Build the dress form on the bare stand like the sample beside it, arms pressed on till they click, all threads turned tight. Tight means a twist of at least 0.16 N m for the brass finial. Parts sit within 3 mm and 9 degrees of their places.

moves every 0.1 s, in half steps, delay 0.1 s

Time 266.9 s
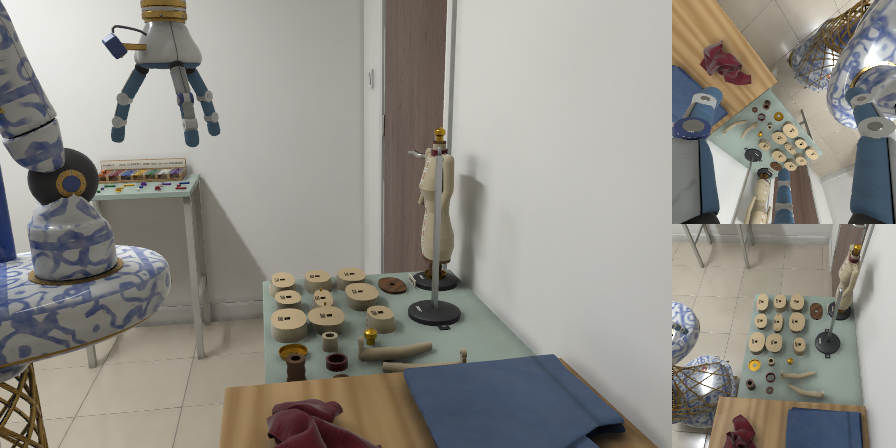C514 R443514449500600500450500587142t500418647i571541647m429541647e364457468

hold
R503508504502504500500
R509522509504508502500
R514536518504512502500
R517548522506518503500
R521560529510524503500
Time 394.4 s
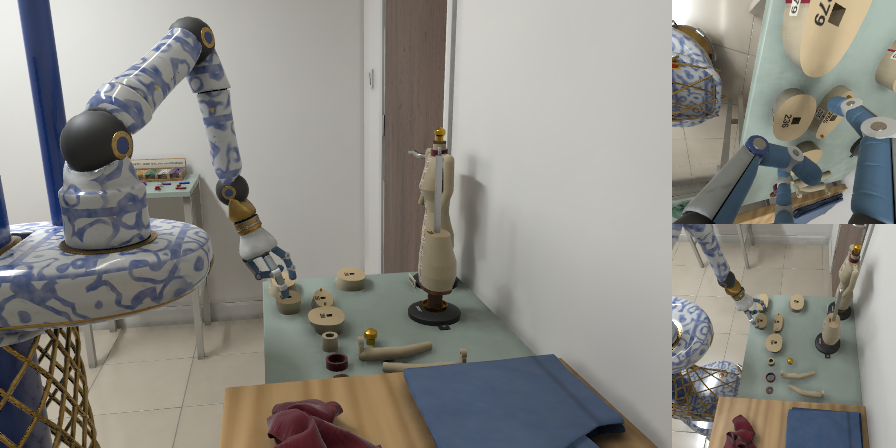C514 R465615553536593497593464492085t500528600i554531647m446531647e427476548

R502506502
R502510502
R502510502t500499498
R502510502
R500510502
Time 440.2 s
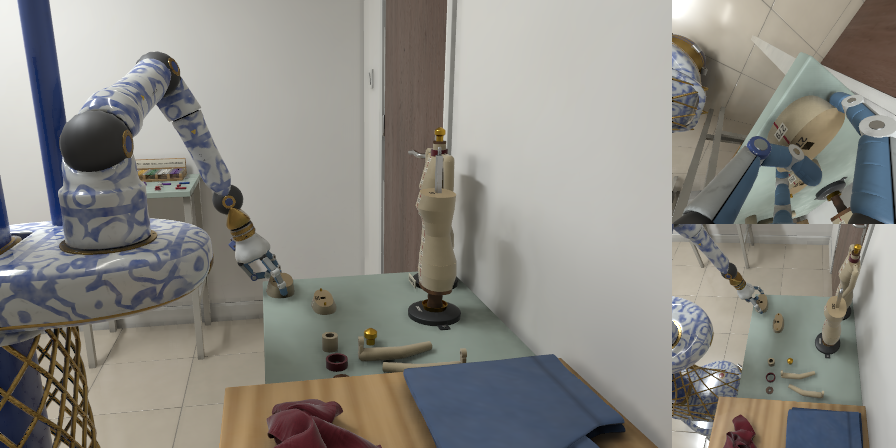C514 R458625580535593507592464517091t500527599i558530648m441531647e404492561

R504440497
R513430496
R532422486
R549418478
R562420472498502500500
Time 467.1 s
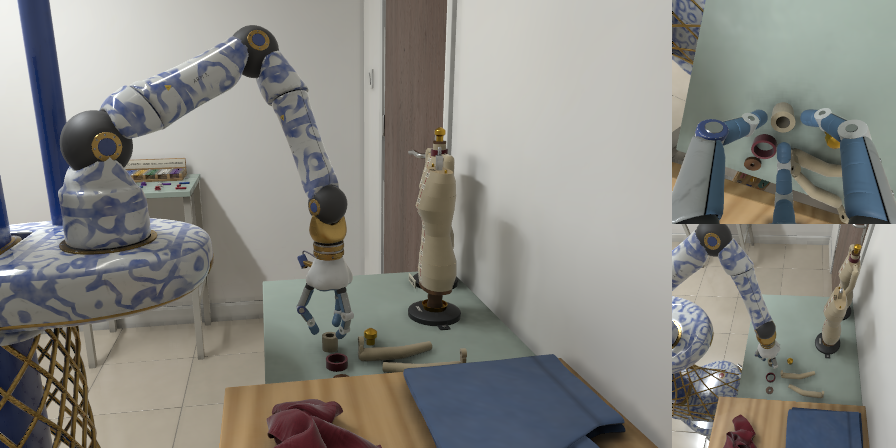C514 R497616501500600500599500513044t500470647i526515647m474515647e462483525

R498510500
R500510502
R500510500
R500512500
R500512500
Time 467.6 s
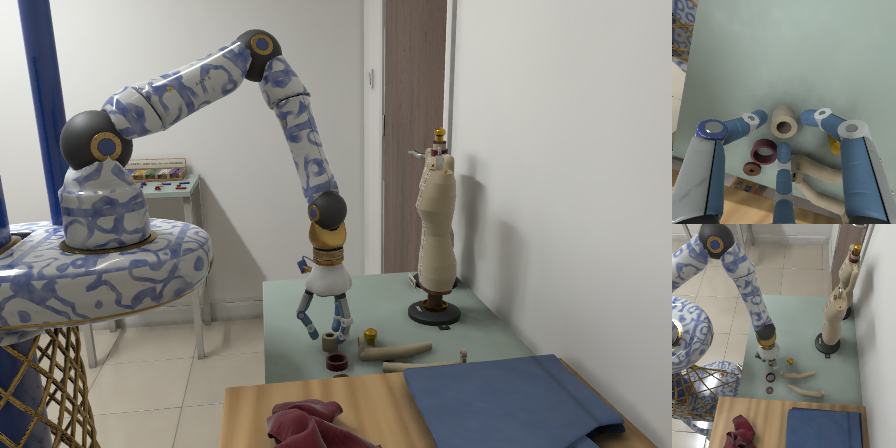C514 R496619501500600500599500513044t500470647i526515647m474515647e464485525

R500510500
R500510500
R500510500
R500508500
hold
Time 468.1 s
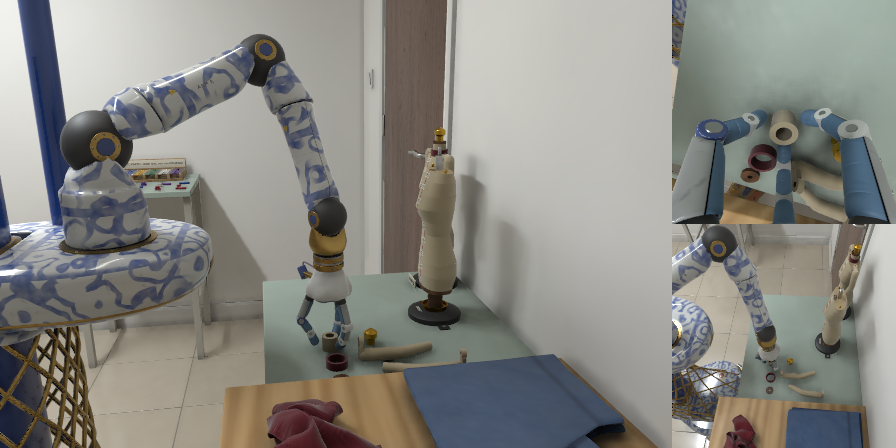C514 R496622501500600500599500513044t500470647i526515647m474515647e465487524

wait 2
Rt500506500i495497500m505497500
hold
Rt500506500i495497500m505497500
Rt500506500i495497500m505497500
Rt500506500i495497500m505497500
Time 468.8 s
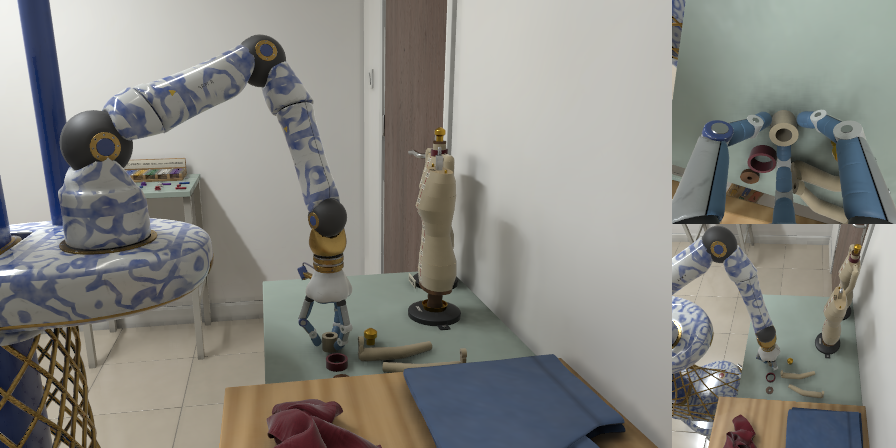C514 R496622501500600500599500513034t500476647i522513647m478512647e466487524

Rt500506500i495497500m505497500
Rt500504498i496498498m504498498
Rt500508496i490494495m510494495
Rt500513494i484490491m516490491
Rt500514493i483490490m517490490
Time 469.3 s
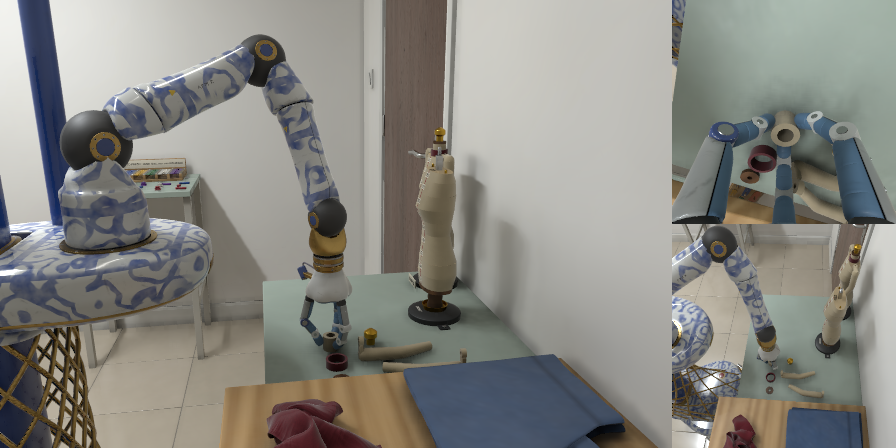C514 R496622501500600500599500513026t500480647i519511647m482511647e466487524

hold
Rt500513494i483490491m517491491
hold
hold
R500480500
R500456500e477470509
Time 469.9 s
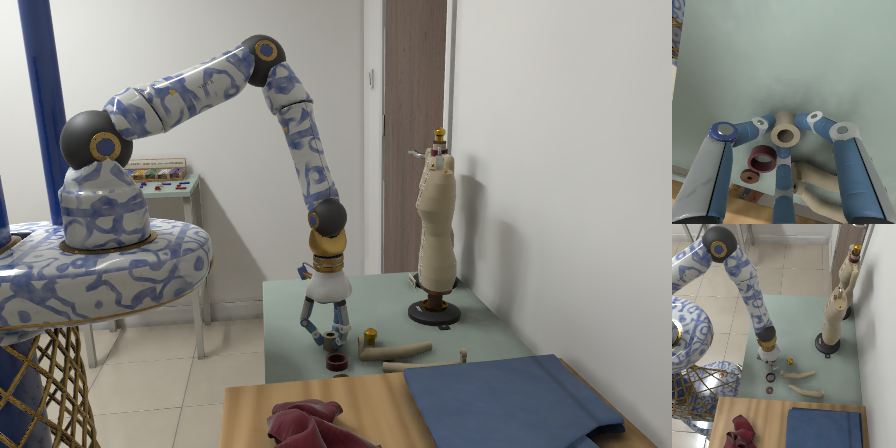C514 R496622501500600500599500513024t500481646i518511646m482510646e466487524

R502438498e468460510
R506428497e465456508
R515416494e461452505
R525406491e461454503
R532400488e464458499
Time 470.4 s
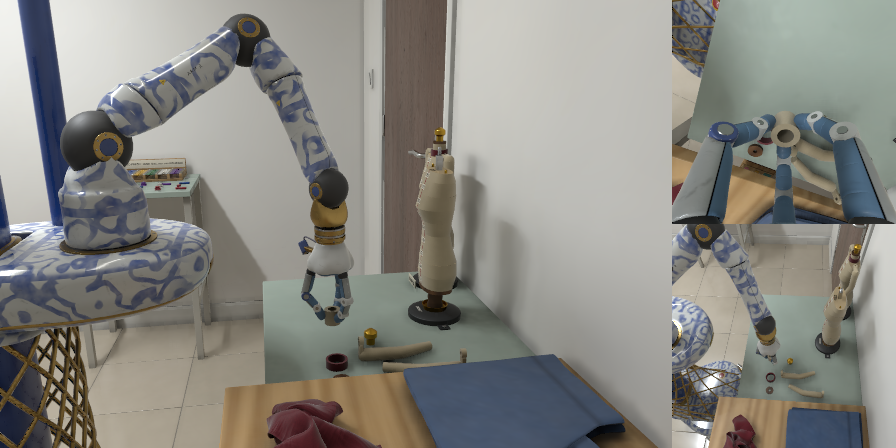C514 R498608501500600500599500513024t500481646i518511646m482510646e457476526

R536400486e466462496
R538398487e471466492
R538400487m517492491e475468489
R538402487500498500500e480472485
R536408486e486478486
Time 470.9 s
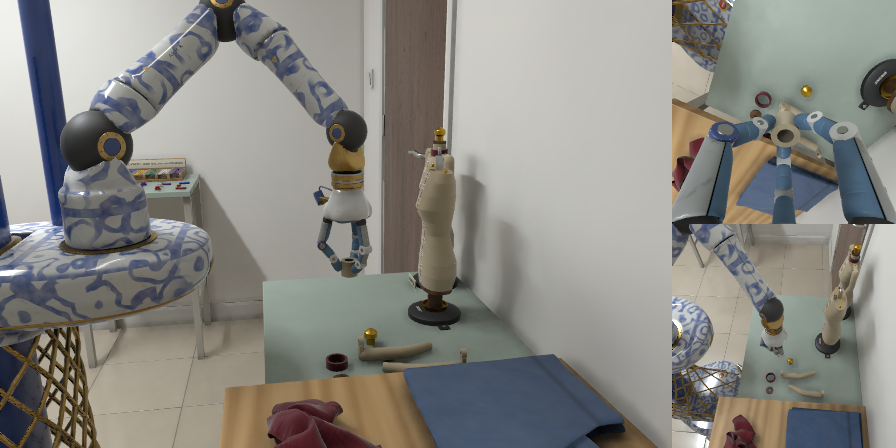C514 R507579498500600500599500513024t500481646i518511646m482510646e448465524

R532418488
R527430491
R521446493
R517460494
R508478497
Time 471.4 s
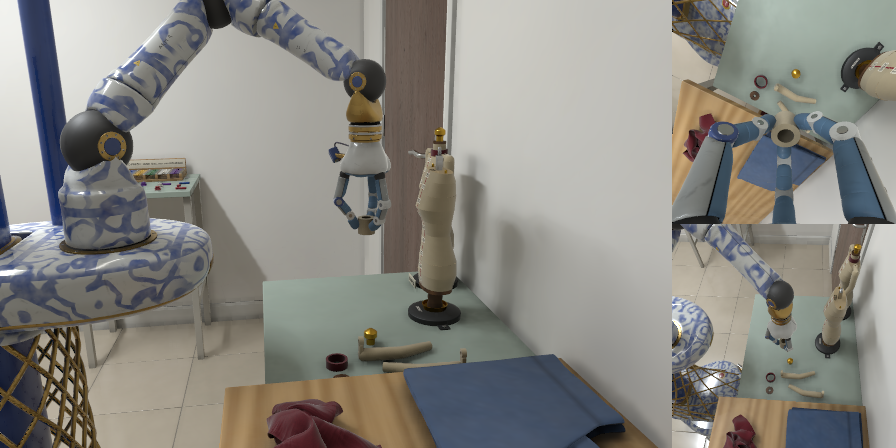C514 R515559495500600500599500513025t500481646i518511646m483510646e445460520

hold
hold
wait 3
R500502500
hold
hold
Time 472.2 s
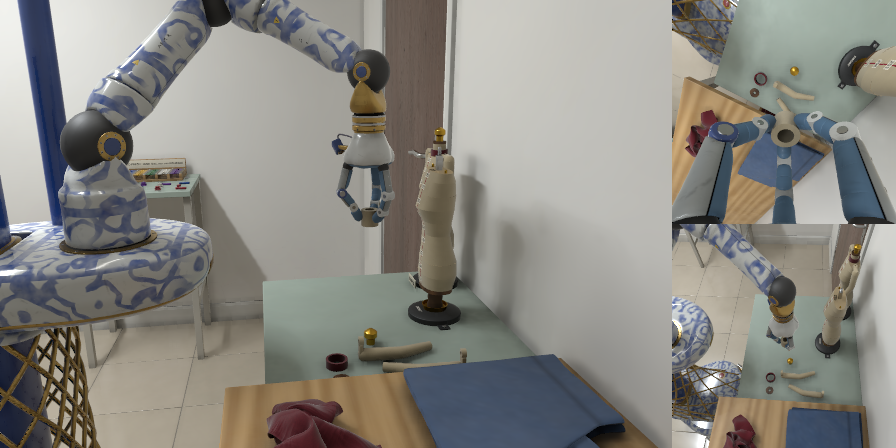C514 R516556494500600500599500513025t500481646i518511646m483510646e445460520

hold
B502503500
B506513500
B513527500
B519540500
B523549500
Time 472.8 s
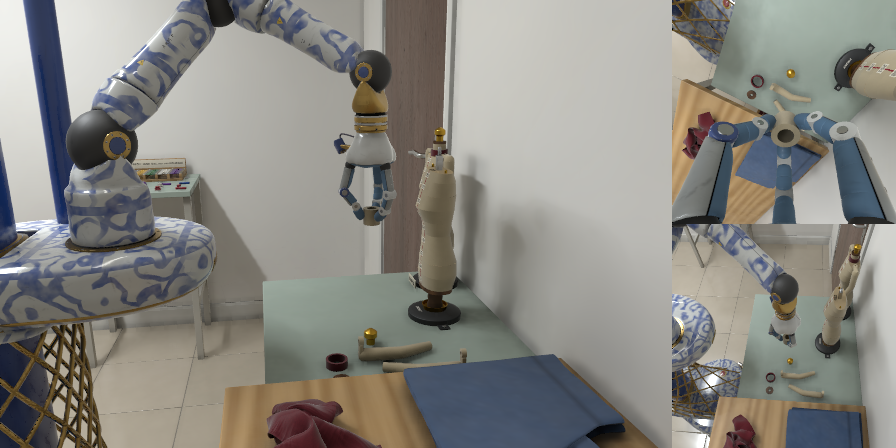C514 R517556499500600500599500513025t500481646i518511646m483510646e447460525

B524553500
B524552500
B522547500
B519538499
Rm517493492 B513526499
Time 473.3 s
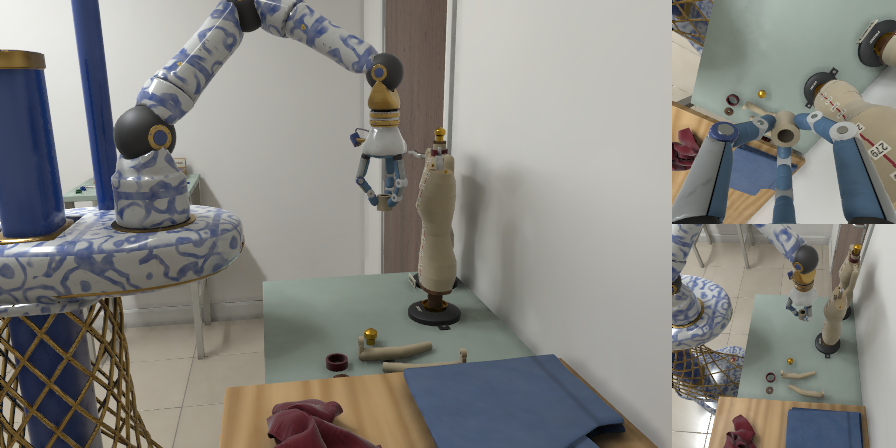C514 R526556528500600500599500514025t500481646i518511646m483510646e456460553

B505511500
hold
hold
hold
hold
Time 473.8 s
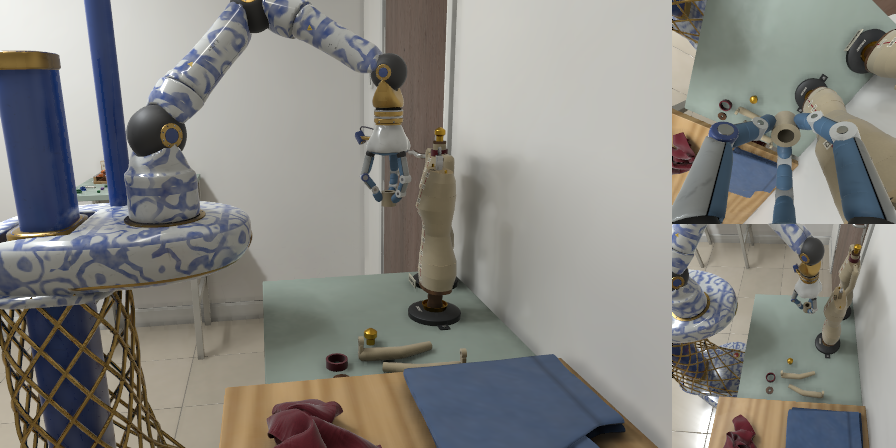C514 R528556534500600500599500513025t500481646i519511646m483511646e458460560

hold
hold
hold
R506482497
R513464496
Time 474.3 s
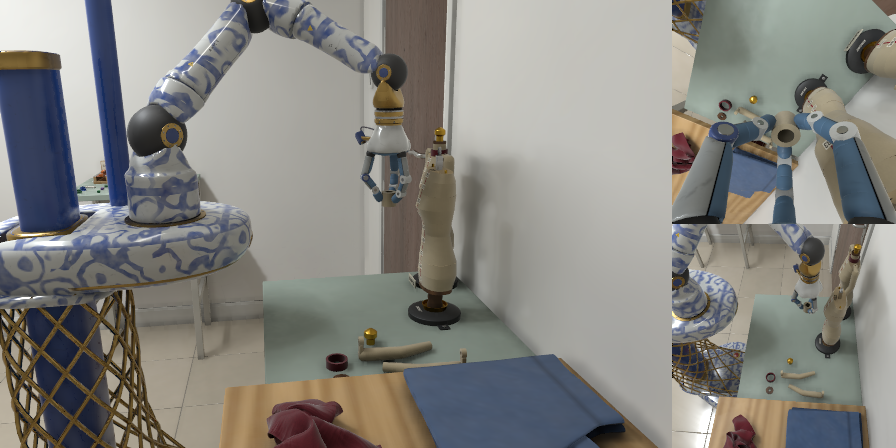C514 R529556535500600500599500513025t500481646i519511646m483511646e458460560

R519448492
R523436491
R528424489
R532416490e510498485
R537412491e516504486
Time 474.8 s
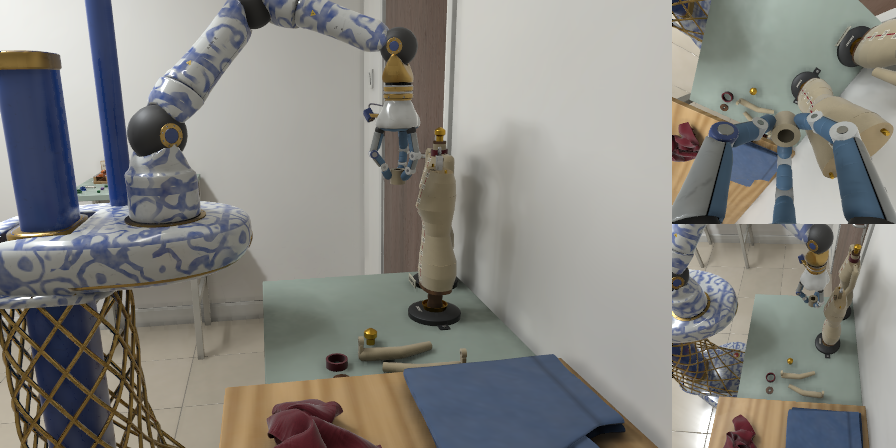C514 R534542533500600500599500513025t500481646i519511646m483511646e458458556

R541416495
R548436504
R555458515
R557482527i482491491m516492492
R556500533
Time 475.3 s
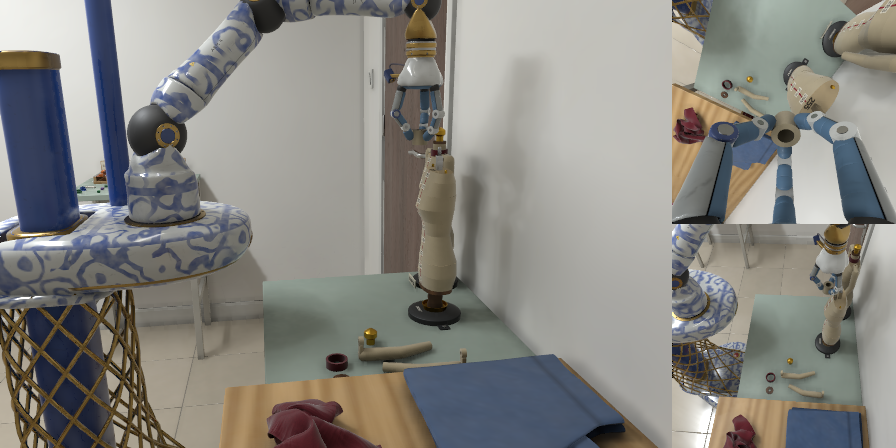C514 R545523533500600500599500513025t500481646i519511646m483511646e466462552

R549510530
R537510523
R521506513
hold
hold
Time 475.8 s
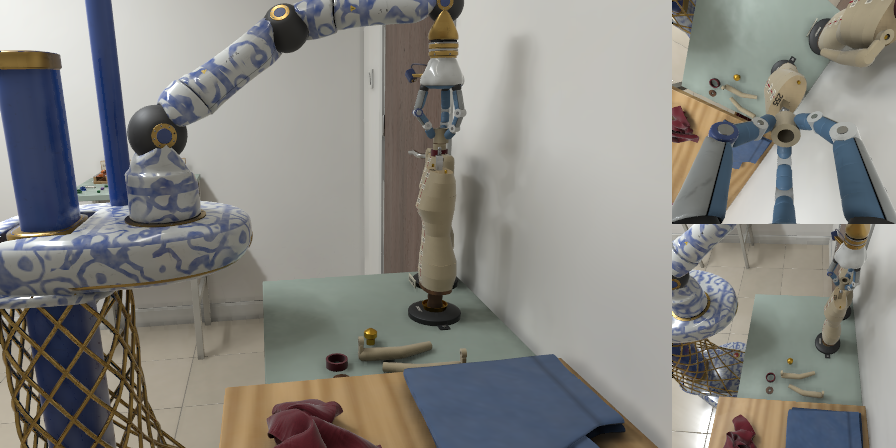C514 R556524540500600499599500513025t500481646i518511646m483511646e476471550

hold
hold
hold
R500498500
hold
hold
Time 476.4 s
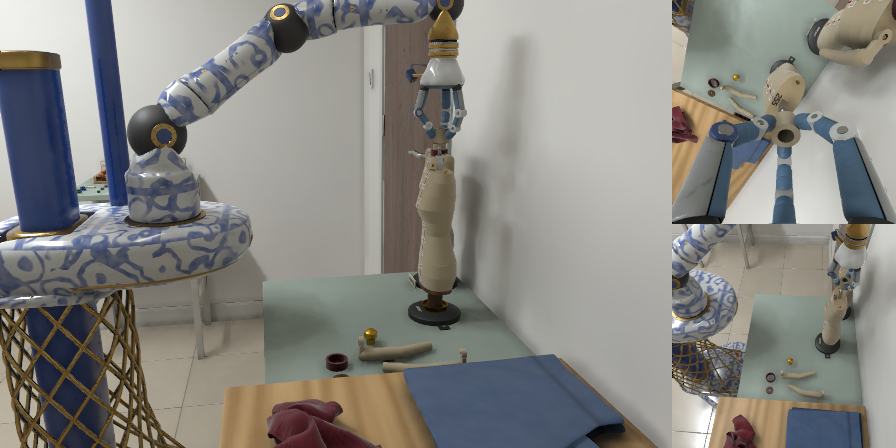C514 R557524540500600500599500513025t500481646i518511646m483511646e476471549

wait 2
R496504498502500496500
R494510497
R496510500502500498500
R500510500
R500510500
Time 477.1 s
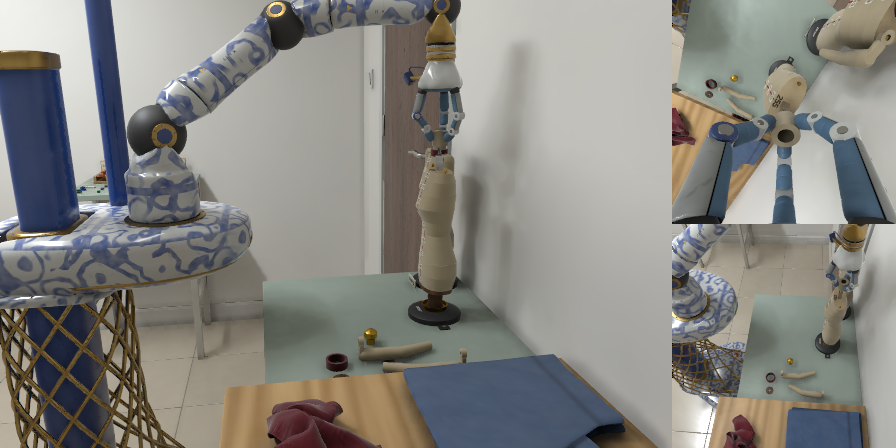C514 R556526539502600501599498513025t500481646i518511646m483511646e474469550

R498510500
R498510500
R500512500500500498500
R500512500
R500510500
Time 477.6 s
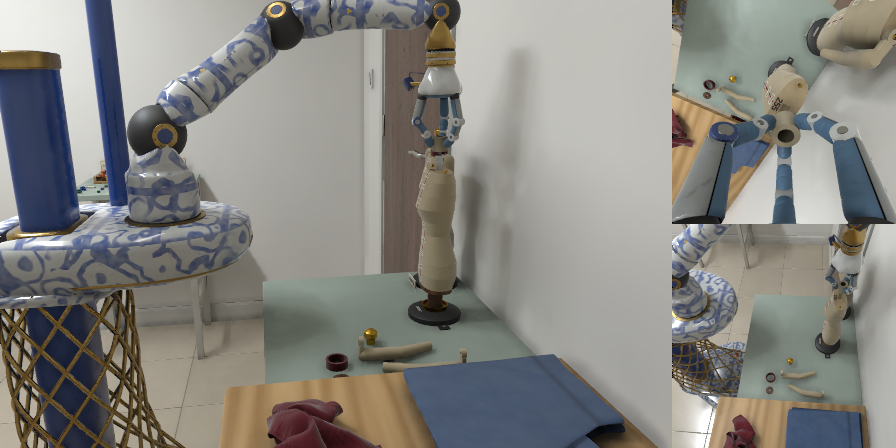C514 R556529539502600502599497513025t500481646i518511646m483511646e474469551

R500510500
R500512500
R500510500
R500510500e503508506
R500512500
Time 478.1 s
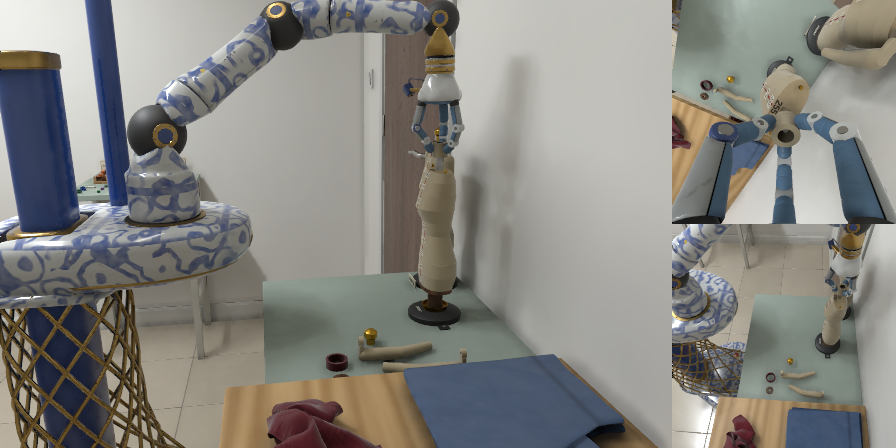C514 R556532539503600502599497513025t500481646i518511646m483511646e474469552

R500512500
R500510498t501512495i482491490
R500512498
R500512500
R500512500
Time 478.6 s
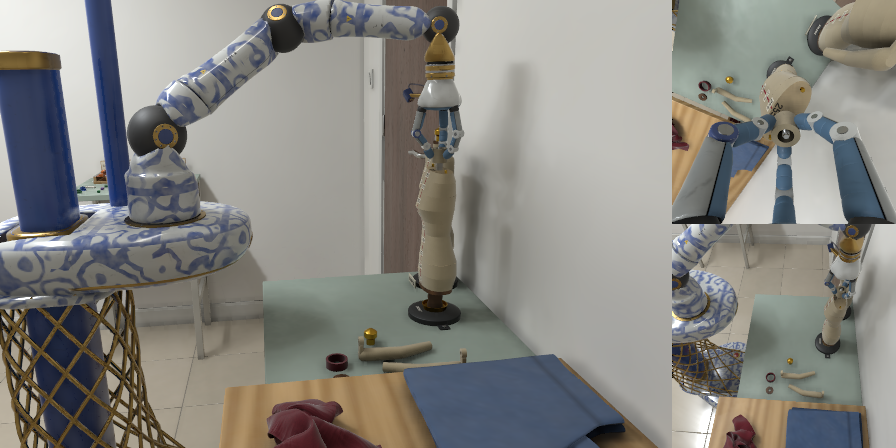C514 R556535539503600502599497513025t500481646i518511646m483511646e474470553

R500510500
R500510500
R500508500
R500506500
R500504500
